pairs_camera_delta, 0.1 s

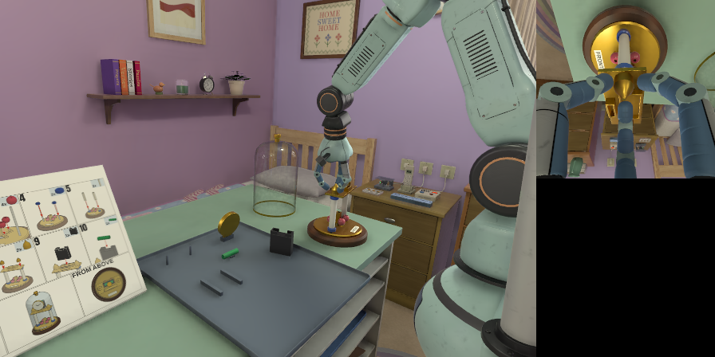R 194 19 954, 9 88 46, -44 -38 81, 30, tips 0 -24 147, 20 11 147, -20 11 147. Base. Camera 1298, 3 -96 -27

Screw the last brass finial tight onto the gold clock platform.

position x=+1 y=+0 z=+0 rotation rx=-0.2 ry=-8.1 rz=-2.5 grip=+1 thumb thumb_x=+0 thumb_y=+0 thumb_z=+0 index index_x=+0 index_y=+0 index_z=+0 middle middle_x=+0 middle_y=+0 middle_z=+0 | base forward=+0 left=+0 turn_left=+0.0
